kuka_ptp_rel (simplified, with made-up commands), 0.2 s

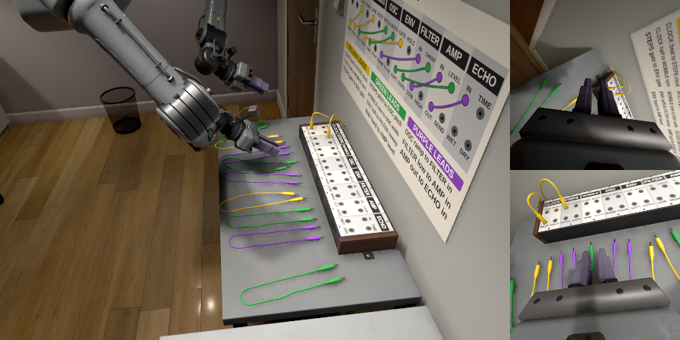R joints 43 23 -120 90 56 -64 -114, 438 -76 76, 81 1 -59, 1 -100 0, 16. L joints 74 27 -139 115 9 -87 -3, 431 149 165, 80 13 -58, 53 -60 60, 16. Torso joints 670. Base. Camera 340 -974 729, 3 78 -63, 100 -8 -5

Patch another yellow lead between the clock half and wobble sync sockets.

L: PTP_REL {A1 -0.47, A2 -0.71, A3 0.46, A4 1.36, A5 -7.32, A6 -2.31, A7 -9.60}
